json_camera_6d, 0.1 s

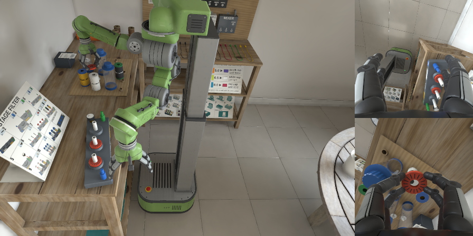R -530 -324 1396, -4 74 67, -79 39 -47, 36, tips 19 -24 146, 18 28 146, -18 29 146, -18 -27 146. L -178 196 861, -8 73 68, -97 10 -22, 126, tips 18 74 147, 18 -74 147, -18 -74 147, -18 74 147. Base. Camera 965, 8 -73 -68
{"right": {"position": [-0.530, -0.324, 1.396], "rotation": [0.607, 0.552, -0.573, -0.794, 0.388, -0.468], "gripper": 0.036, "thumb": [0.019, -0.024, 0.146], "index": [0.018, 0.028, 0.146], "middle": [-0.018, 0.029, 0.146], "ring": [-0.018, -0.027, 0.146]}, "left": {"position": [-0.178, 0.196, 0.861], "rotation": [0.229, 0.679, -0.697, -0.970, 0.104, -0.218], "gripper": 0.126, "thumb": [0.018, 0.074, 0.147], "index": [0.018, -0.074, 0.147], "middle": [-0.018, -0.074, 0.147], "ring": [-0.018, 0.074, 0.147]}, "base": [0.000, 0.000, 0.000]}

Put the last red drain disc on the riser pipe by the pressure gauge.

{"right": {"position": [-0.525, -0.283, 1.363], "rotation": [0.622, 0.547, -0.560, -0.782, 0.391, -0.485], "gripper": 0.021, "thumb": [0.018, -0.012, 0.142], "index": [0.018, 0.010, 0.141], "middle": [-0.018, 0.008, 0.140], "ring": [-0.018, -0.011, 0.141]}, "left": {"position": [-0.178, 0.196, 0.861], "rotation": [0.229, 0.679, -0.698, -0.970, 0.103, -0.218], "gripper": 0.126, "thumb": [0.018, 0.074, 0.147], "index": [0.018, -0.074, 0.147], "middle": [-0.018, -0.074, 0.147], "ring": [-0.018, 0.074, 0.147]}, "base": [0.000, 0.000, 0.000]}
